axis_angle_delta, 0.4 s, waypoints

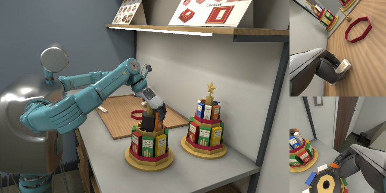R 594 -343 231, 35 36 -86, 39 -89 -22, 12, tips 16 31 124, 21 57 125, 4 59 125. L 714 306 43, 17 9 -98, -49 87 -1, 23, tips 15 -28 124, 21 -66 125, 4 -66 125. Base. Camera 337 -1081 568, 24 92 -32, 97 -24 3

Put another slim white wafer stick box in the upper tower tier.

right position: 0.3 -0.6 1.1; rotation: 0.02 0.19 0.98 0.3; gripper: 2.1; thumb: 0.0 -0.6 0.0; index: 0.0 0.8 0.0; middle: 0.0 0.7 0.0
left position: -6.0 -6.4 3.7; rotation: -0.15 -0.28 -0.95 13.7; gripper: 0.8; thumb: 0.1 -0.9 -0.1; index: 0.0 0.6 -0.1; middle: 0.0 0.3 -0.1
base: 0.0 0.0 0.0
